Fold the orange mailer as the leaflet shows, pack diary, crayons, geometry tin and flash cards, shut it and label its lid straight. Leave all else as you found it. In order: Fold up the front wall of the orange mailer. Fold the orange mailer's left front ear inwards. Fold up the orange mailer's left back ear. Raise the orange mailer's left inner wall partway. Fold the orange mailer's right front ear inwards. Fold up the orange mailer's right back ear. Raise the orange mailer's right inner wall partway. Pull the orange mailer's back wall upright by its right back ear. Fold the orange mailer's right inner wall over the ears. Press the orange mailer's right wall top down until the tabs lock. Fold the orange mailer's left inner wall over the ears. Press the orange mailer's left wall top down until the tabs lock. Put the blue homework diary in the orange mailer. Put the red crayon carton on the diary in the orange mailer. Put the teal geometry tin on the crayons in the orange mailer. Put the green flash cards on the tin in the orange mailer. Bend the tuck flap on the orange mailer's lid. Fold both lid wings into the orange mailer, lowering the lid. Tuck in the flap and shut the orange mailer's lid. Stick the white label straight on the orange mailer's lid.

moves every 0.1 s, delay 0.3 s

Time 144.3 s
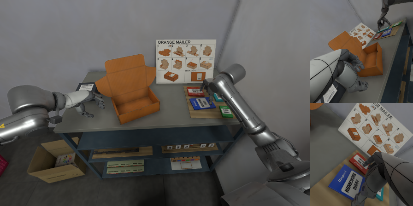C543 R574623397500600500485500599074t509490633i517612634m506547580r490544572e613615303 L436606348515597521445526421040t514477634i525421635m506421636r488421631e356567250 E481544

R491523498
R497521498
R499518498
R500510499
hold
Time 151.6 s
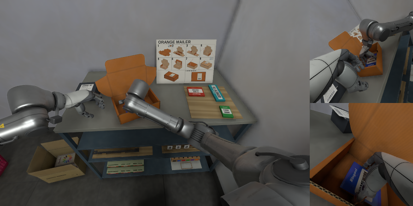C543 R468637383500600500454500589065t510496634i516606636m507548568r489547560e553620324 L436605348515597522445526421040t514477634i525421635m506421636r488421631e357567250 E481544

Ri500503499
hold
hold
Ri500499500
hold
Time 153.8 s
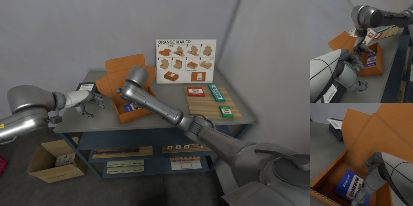C543 R468619384500600500454500589071t509490633i517607636m507546576r489544568e549613330 L436605348515597522445526421040t514477634i525421635m506421636r488421631e357567250 E481544

R551498518499506500500
R551499519500506500500
R551499519500506499500
R551499518500506499500
R551499518500506500500
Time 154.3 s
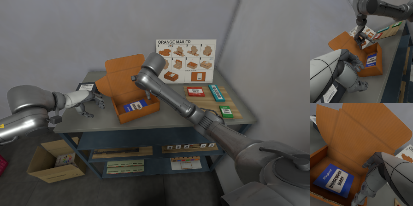C543 R488611392499600500462500592071t509490633i516607636m506547580r489544571e561610332 L436605348515597522445526421040t514477634i525421635m506421636r488421631e357567250 E481544

R551501519500506500500
R551503519500506500500
R550505518500507499500
R549506518501507499500
R549508519501508500500e524496493
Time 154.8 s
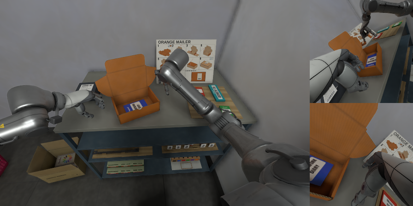C543 R514611402500600500472500596071t509490633i516607636m506547580r489544571e577610330 L436605348515597522445526421040t514477634i525421635m506421636r488421631e357567250 E481544

R549510519501508500500
R550511518500508500500
R549511518500508500500
R549511518500508499500
R549511518501508499500
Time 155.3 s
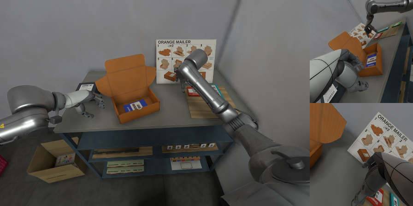C543 R540615413500600500484500599071t509490633i516607636m506547580r489544571e590608327 L436605348515597522445526421040t514477634i525421635m506421636r488421631e357567250 E481544

R549511518501508500500
R538509514501506500500
R519504506501503499500
hold
hold
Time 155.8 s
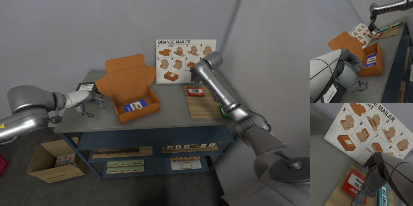C543 R565622424499600499498501600071t509490633i516607636m506547580r489544571e598606324 L436605348515597522445526421040t514477634i525421635m506421636r488421631e357567250 E481544

R498498499
R499503499t500501500
R498512499
R497519499
R497522498
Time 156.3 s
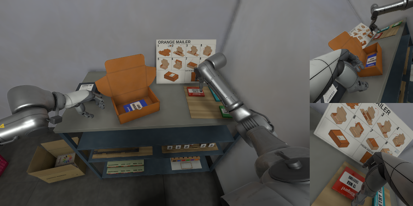C543 R570623426500600500501500600071t509490633i516607636m506547580r489544571e599606324 L436605348515597521445526421040t514477634i525421635m506421636r488421631e357567250 E481544

R499521498501500500500
R500520498
R499514499
hold
hold
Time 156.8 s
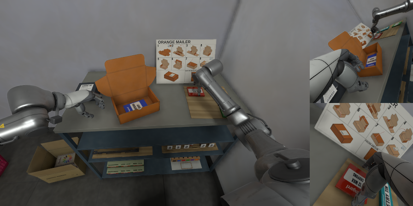C543 R569632425500600500501500600070t509491633i516607636m506547580r489544571e598609321 L436605348515597521445526421040t514477634i525421635m506421636r488421631e357567250 E481544

hold
Ri500506498
Ri500505498
Ri500504499
hold
R499499498
hold
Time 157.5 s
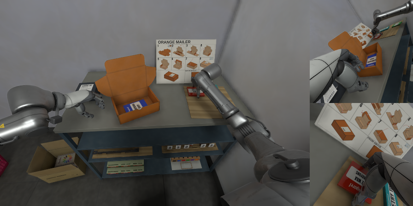C543 R569636426500600501501499600070t509491633i516608635m506547580r489544571e598611320 L436605348515597521445526421040t514477634i525421635m506421636r488421631e357567250 E481544

hold
Rt501504501i500498501
Rt501507501i500495501
hold
Rt501505500i500494500
Rt501503500i500495500
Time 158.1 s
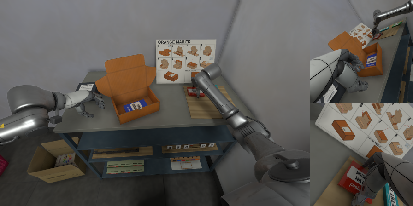C543 R569636425500600500501500600070t509493633i516610635m506547580r489544571e598611320 L436605348515597521445526421040t514477634i525421635m506421636r488421631e357567250 E481544

Rt501504500i500496500
Rt501505500i500495500
Rt500503501i500497501
Rt500509501i500490501m500500498r500500498
Rt500516501i500483501m501500496r500500497
R500498499t501519501i501481501r500500497
R500493499t500519501m500500497r500500497
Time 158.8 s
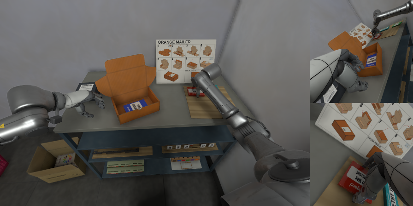C543 R569636425500600500501500600059t510499634i516603635m506547580r489544571e598611320 L436605348515597521445526421040t514477634i525421635m506421636r488421631e357567250 E481544

R500486499t500519500m500500497r500500497
R500472499t500519500m500500497r500500497
R497461497t500518500m500500497r500501497
R485459493500498500500t500518501m500500497r500501497
R473465488500495500500t500518501m500500497r500501497
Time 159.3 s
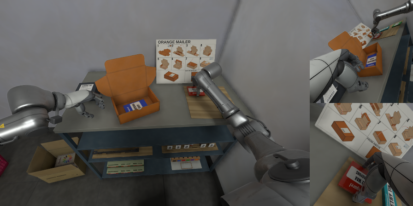C543 R569634425500600500501500600057t510500634i517601636m507547575r489544567e598610321 L436606348515597521445526421040t514477634i525421635m506421636r488421631e356567250 E481544

R461475484500493500500t500518501m500500497r500501497
R453485481499491500500t500518501m500501497
R449490480499491500500t500518501r500501498e485502507
R450490480500491500500t500518501m500501499r500501499
R450490479500491500500t500518500
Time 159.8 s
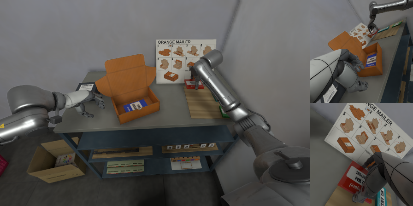C543 R559617421500600501495499600057t510501634i517601636m507547570r489545562e596606325 L436605348515597521445526421040t514477634i525421635m506421636r488421631e356567250 E481544

R450492479499491501500t500518500r500501500
R450493479499491501500t500518500
R450495479499492500500t500518501
R450496480500493500500t500518501
R449498480500493501500t500518501
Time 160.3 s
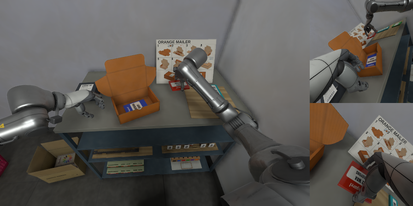C543 R534613411500600501479499598058t510501634i517601636m507548568r489546560e588608328 L436605348515597521445526421040t514477634i525421635m506421636r488421631e357567250 E481544

R451500481500493501500t500518501
R452501481500494500500t500518501
R453502482500495500500t500518500
R454503482500495500500t500518500
R455503482499495501500t500518500
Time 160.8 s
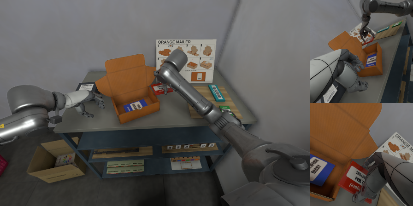C543 R508612400500600501467500594058t510501634i517601636m507548568r489547560e574610331 L436605348515597521445526421040t514477634i525421635m506421636r488421631e357567250 E481544

R456502482500495501500t500518501
R456503482500495501500t500518501
R458503483500495500500t500518501
R473501489t500518501
R490499495t500518501
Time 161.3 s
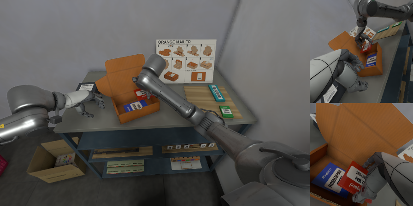C543 R484613391500600500458500591058t510501634i517601636m507548568r489547560e559611332 L436605348515597521445526421040t514477634i525421635m506421636r488421631e357567250 E481544

Rt500518501
Rt501518500
Rt501518500
Rt501518500
Rt501518501
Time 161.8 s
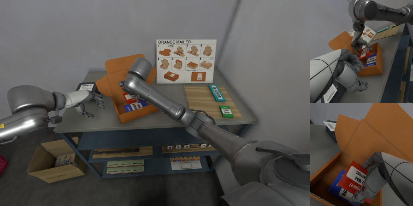C543 R472614386501600500454500589058t510501634i517601636m507548568r489547560e551611332 L436605348515597522445526421040t514477634i525421635m506421636r488421631e357567250 E481544

R502499500t501518501
Rt501518501
Rt501518501
Rt501518501
Rt501518501
R501505499t501518501
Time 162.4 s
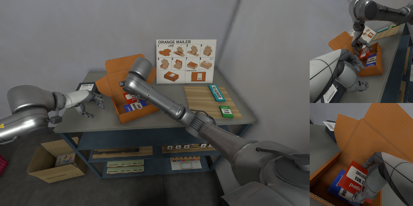C543 R472614386500600500454500589058t510501634i517601636m507548568r489547560e551611332 L436605348515597522445526421040t514477634i525421635m506421636r488421631e357567250 E481544

R501516499t501518501e505505496
R501524500t501518501
R501526500t501518501
R501526500t501518500
R500527500t501518500
R501524499t501518501
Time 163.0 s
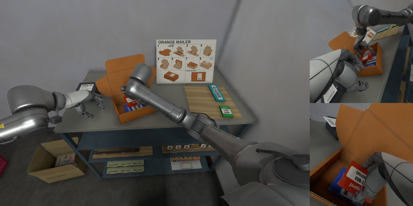C543 R472622387500600500454500589058t510501634i517601636m507548568r489547560e553613330 L436605348515597522445526421040t514477634i525421635m506421636r488421631e357567250 E481544

R501518499t501518501
R501511499t501518501
Rt501518501
Rt501518501
Rt501518501
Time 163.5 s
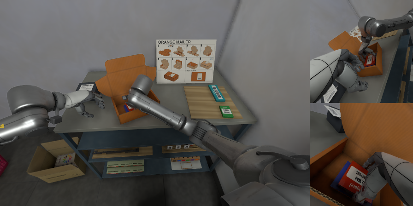C543 R472634387500600500454500589058t510501634i517601636m507548568r489547560e555618326 L436605348515597522445526421040t514477634i525421635m506421636r488421631e357567250 E481544

Rt501518501i500482501
Rt501509501i500491501
Rt500500499i501500500
Rt500499500i500501500
hold
Rt500500501i500501500
Rt500499500i500501500
Rt499496500i500505500m500500501
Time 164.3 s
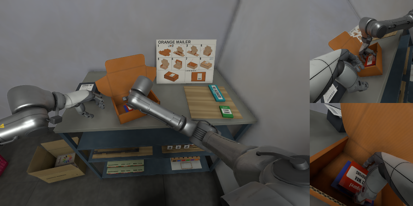C543 R472635387500600500454500589061t510499634i517603635m507548568r489547560e555619325 L436605348515597522445526421040t514477634i525421635m506421636r488421631e357567250 E481544

Rt499493499i500507499m500499506r500498505
Rt499495499
Ri500502500m500500507r500499506
Rt500499500m500500506r500499506
Rm500500505r500499505
Rm500500504r500499504
